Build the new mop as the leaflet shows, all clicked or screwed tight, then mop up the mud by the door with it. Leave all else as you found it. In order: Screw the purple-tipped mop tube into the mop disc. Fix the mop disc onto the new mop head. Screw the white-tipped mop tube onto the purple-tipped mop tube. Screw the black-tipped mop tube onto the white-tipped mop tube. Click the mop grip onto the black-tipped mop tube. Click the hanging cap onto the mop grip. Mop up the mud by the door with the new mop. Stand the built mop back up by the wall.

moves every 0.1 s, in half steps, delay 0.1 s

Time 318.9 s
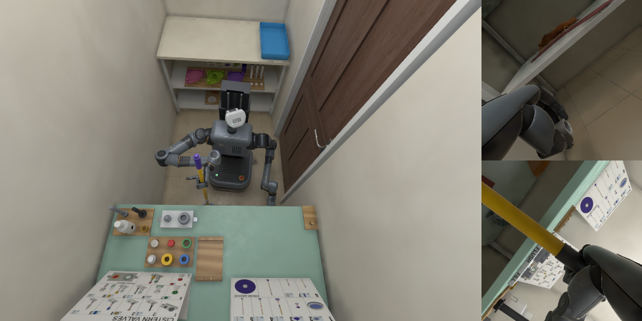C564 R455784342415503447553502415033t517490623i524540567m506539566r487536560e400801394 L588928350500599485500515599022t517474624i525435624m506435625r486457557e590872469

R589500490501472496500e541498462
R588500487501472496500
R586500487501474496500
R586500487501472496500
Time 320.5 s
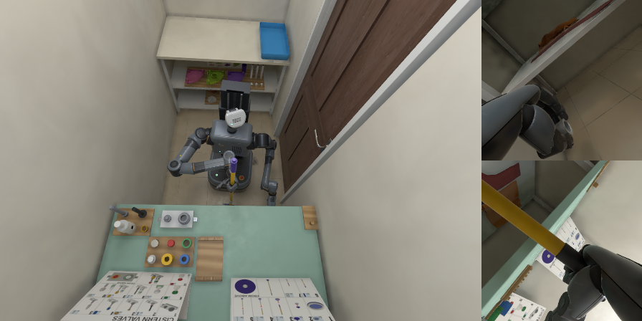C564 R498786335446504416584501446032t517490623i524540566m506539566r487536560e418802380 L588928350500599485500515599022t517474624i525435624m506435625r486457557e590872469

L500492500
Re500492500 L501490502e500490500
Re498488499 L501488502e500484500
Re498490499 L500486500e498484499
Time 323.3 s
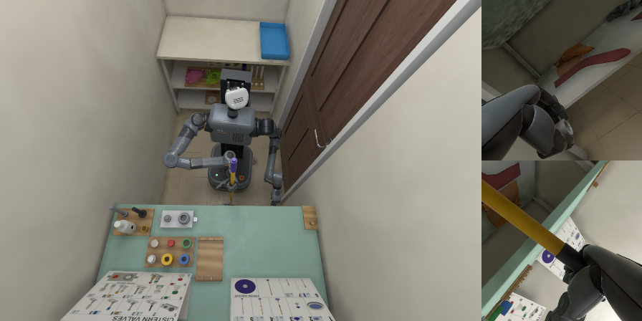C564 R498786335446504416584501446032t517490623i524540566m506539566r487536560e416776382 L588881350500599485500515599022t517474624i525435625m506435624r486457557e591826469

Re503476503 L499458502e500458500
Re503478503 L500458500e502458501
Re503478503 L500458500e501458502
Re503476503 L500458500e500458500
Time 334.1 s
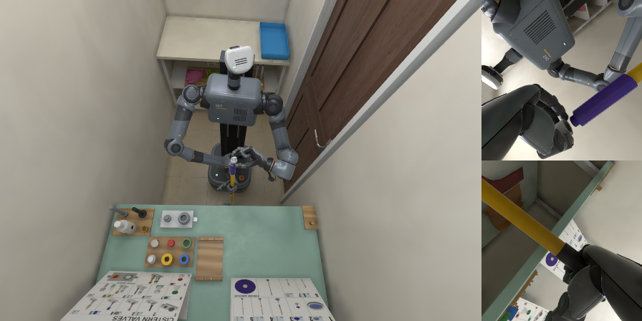C564 R499794335446505416584501446033t517490623i524540566m506539566r487536560e426749389 L509705348403501475525501403022t517474624i525435625m506435624r486457557e584763391

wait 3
L499500502
hold
L499500502
hold
L499498502
hold
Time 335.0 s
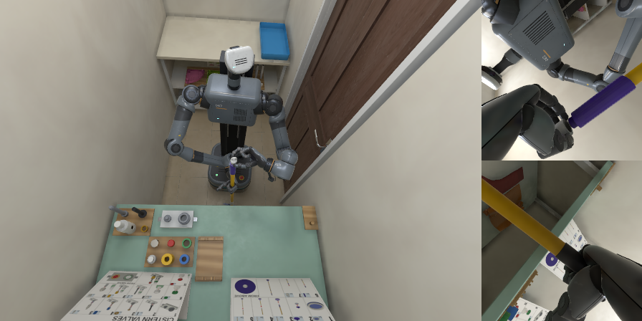C564 R499794335446505416584501446033t517490623i524540566m506539566r487536560e426749389 L509705348403501475525501403022t517474624i525435625m506435624r486457557e584763391

L499500502
L500504500
L500508500
L500508500
L499508502
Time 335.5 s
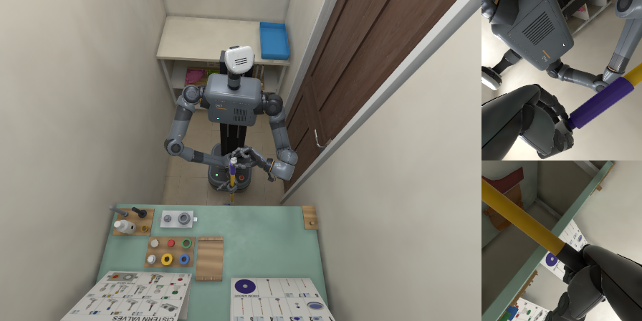C564 R499794335446505416584501446033t517490623i524540566m506539566r487536560e426749389 L509706348403501475525501403022t517474624i525435625m506435624r486457557e584764392

L499508502
L500508500
L500510500
R500498500502500499500 L500500500
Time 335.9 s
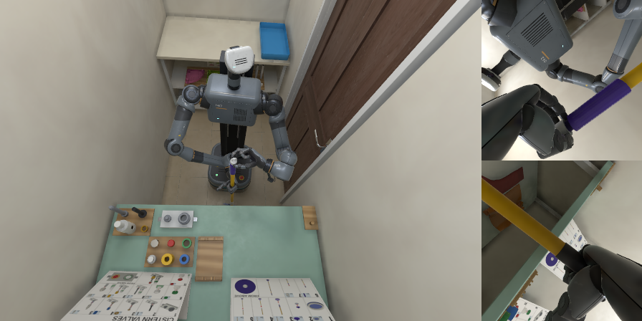C564 R499794335446504416584501446033t517490623i524540566m506539566r487536560e426749389 L509707348403500475525501403023t517474624i525435625m506435624r486457557e584765393

hold
hold
hold
hold
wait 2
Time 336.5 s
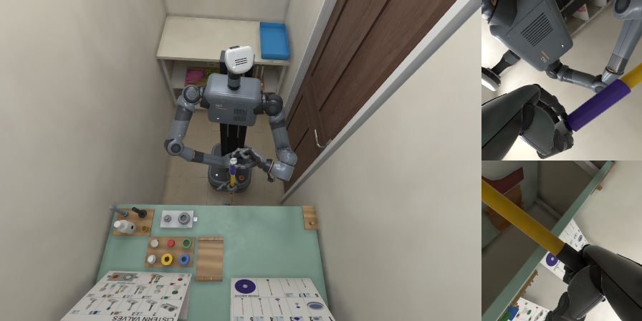C564 R499794334446505416584501446033t517490623i524540566m506539566r487536560e426749389 L509707348403501475525501403022t517474624i525435625m506435624r486457557e584764393

Lt505463485i499519493m500517493
L499502502t505461482i498521492m500518492
L499504502t505459482i498522492m500519492
L499506502t505466487i499519494m500516494r500500499
L499506502t505471490i499516495m500514495
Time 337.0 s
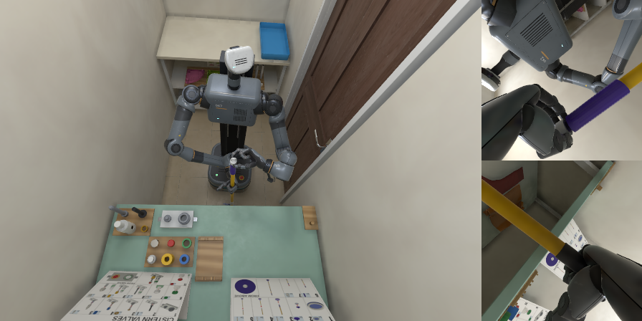C564 R499794335446505416584501446033t517490623i524540566m506539566r487536560e426749389 L509708348403501475525501403022t515473623i525435625m506435625r486457557e584765393

L500506500
L500504500t505470489
L500506500
Lt505466487i499518493m500516493
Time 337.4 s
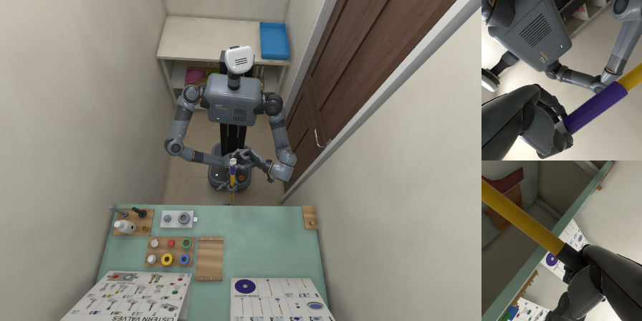C564 R499794334446505416584501446033t517490623i524540566m506539566r487536560e426749389 L509709348403500475525501403022t516474623i525435625m506435625r486457556e584765394

Lt506463484i499520492m500518492
Lt507459482i498522492m500520491r500500501
hold
Lt508454477i498525490m500523489
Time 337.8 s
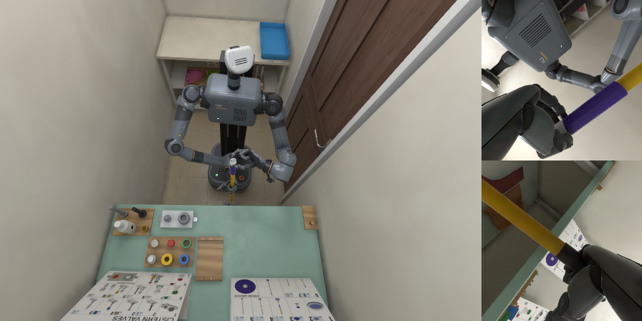C564 R499794335446505416584501446033t517490623i524540566m506539566r487536560e426749389 L509709348403500475525501403021t516473624i525435625m506435625r486457556e584765394

L502506501t509448469i498529487m500527486
L502508501t510447467i497530486m500527485
L500510500
L501512498
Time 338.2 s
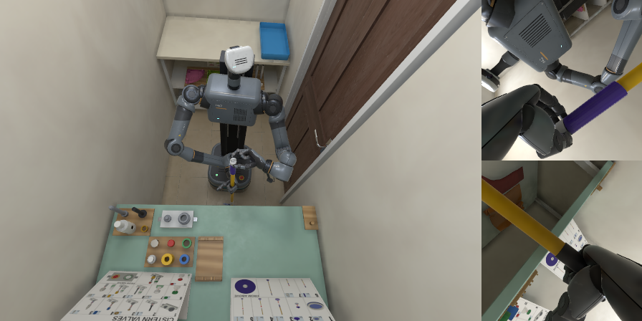C564 R499794335446504416584501446033t517490623i524540566m506539566r487536560e426749389 L509709348403500475525501403021t516473623i525435625m506435625r486457557e584766394

L501514498
L501516498
L501518498
hold
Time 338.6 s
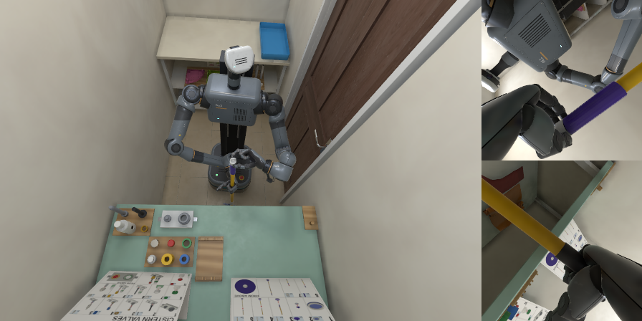C564 R498794335446504416584501446033t517490623i524540566m506539566r487536560e426749389 L509709348403499475525501403021t515473623i525435625m506435625r486457557e584766395

L501518496
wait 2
L501518496t511447467m500528484
L501520496
L502522494
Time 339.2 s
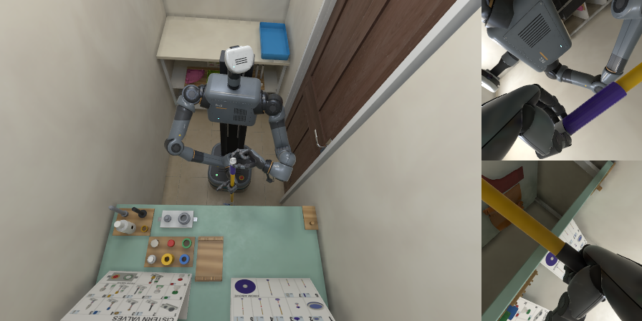C564 R498794335446504416584501446033t517490623i524540566m506539566r487536560e426749389 L508710349403499475525502403021t513473623i525435625m506434625r486457557e584766395

L502522494
L501522496
L501518496
L501518496
